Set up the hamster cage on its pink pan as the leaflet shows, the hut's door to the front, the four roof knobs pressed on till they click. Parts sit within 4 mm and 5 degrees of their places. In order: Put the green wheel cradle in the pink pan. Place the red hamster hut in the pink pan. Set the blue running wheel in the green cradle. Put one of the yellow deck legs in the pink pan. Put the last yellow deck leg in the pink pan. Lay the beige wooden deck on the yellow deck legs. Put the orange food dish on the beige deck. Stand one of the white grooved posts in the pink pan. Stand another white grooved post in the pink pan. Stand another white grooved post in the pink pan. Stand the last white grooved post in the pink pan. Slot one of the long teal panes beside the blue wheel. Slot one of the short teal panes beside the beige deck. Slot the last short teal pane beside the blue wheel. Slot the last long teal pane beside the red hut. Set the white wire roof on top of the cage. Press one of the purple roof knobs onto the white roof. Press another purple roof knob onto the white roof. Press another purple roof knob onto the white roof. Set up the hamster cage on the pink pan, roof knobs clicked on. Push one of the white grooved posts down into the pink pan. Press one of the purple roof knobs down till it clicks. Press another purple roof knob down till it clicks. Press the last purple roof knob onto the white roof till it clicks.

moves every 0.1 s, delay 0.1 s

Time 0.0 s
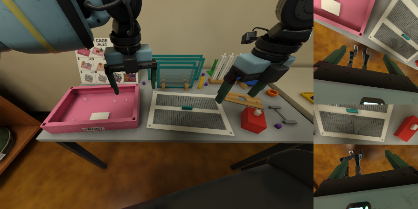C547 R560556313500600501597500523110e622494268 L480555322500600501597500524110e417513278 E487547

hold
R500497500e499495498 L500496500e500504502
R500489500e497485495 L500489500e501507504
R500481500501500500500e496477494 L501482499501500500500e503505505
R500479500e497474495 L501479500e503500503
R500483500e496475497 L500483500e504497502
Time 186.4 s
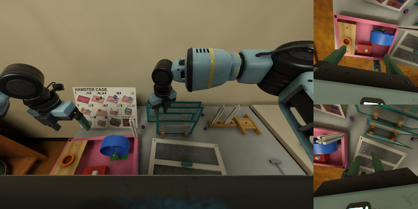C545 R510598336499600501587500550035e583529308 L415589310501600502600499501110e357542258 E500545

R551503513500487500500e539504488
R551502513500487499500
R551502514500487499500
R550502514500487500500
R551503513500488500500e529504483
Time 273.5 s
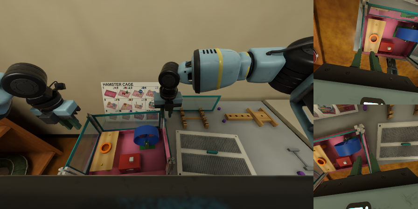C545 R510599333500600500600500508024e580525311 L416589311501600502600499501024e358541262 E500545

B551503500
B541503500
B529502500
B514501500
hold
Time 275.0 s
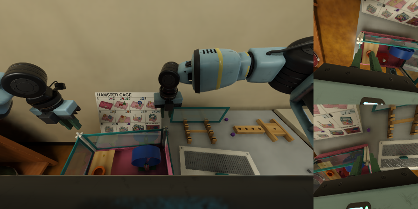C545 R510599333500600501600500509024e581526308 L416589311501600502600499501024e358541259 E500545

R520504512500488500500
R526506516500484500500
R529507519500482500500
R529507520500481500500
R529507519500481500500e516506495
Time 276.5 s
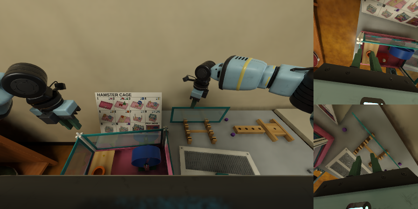C545 R555610362500600499546501589028e601539302 L416589312501600502600499501024e358541259 E500545

R530508519500480500500
R529508519500480500500
R526509517501481500500
R518513512501483500500
R511517507500486500500
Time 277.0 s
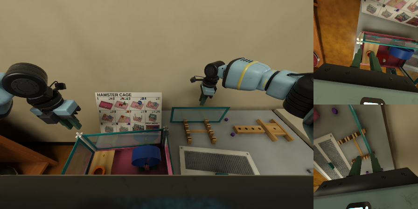C545 R571614372500600499511501599028e600545303 L416589312501600502600499501024e358541259 E500545

R504517503500491500500
R501514501
R500508500
hold
hold
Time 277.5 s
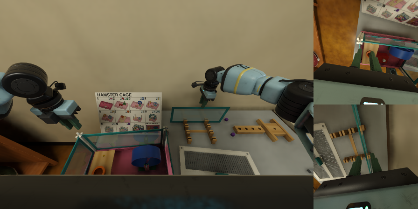C545 R573621373500600499500501600028e599548303 L416589312501600502600499501024e358541259 E500545

hold
R500507500e497500502
R499515500e496504502
R499521500
R500524499
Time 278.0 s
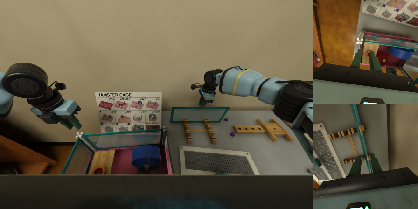C545 R572627373500600499500501600028e598550304 L416590312501600502600499501024e358541260 E500545

R501519500
R500513500
R499506500
R500502500
hold
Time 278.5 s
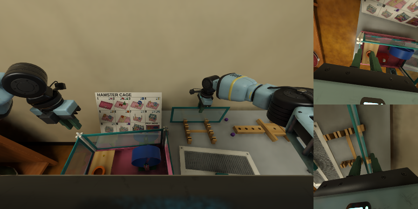C545 R573633373500600499500501600028e597554304 L416589312501600502600499501024e358541259 E500545

R500500500500500500472
R500500500
hold
hold
hold
hold
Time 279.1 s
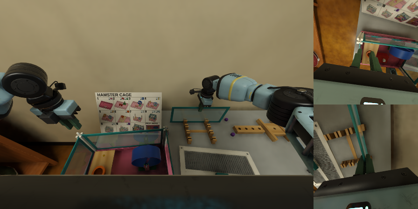C545 R573633372500600498500502600004e597554304 L416589312501600502600499501024e358541260 E500545

hold
hold
R500492501
R500481501
R500467501
R499457501e507475498
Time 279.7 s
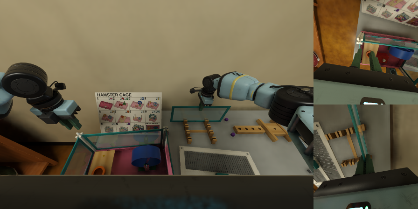C545 R573628372500600498500502600004e598550304 L416589311501600502600499501024e358541259 E500545

R500451501500500500500e506472498
R500447500e504474497
R500447499e503475497
R500446500e501475497
R500449499e499477498
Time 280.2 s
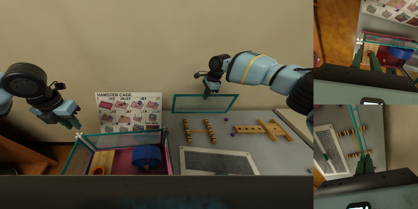C545 R572600372500600498500502600004e601536302 L416589311501600502600499501024e358541259 E500545

R500448500e496477498
R500449500e494477498
R500452500e493479499
R500464500e493485500
R499474500e495489500
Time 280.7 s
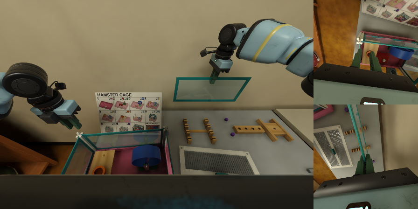C545 R572574372500600498500502600004e598525301 L416590312501600502600499501024e358541260 E500545

R499485500
hold
hold
B499500500
B493501500
